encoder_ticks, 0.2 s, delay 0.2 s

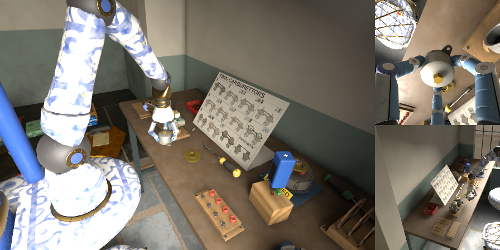R joints -24 20 4 122 -2 36 30, 399 178 917, 2 1 -100, 100 0 2, 50, tips 0 -32 145, 28 17 145, -29 17 146. Torso joints 537. Base. Camera 118 -483 1410, 44 73 -52, 86 -50 2
1776,2276,2097,3438,2021,2462,2385,50,0,-32,145,28,17,145,-29,17,146,537,0,0,2048

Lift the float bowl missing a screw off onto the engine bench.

1770,2345,2089,3455,2010,2377,2394,35,0,-6,134,-4,-2,128,5,-1,128,537,0,0,2048
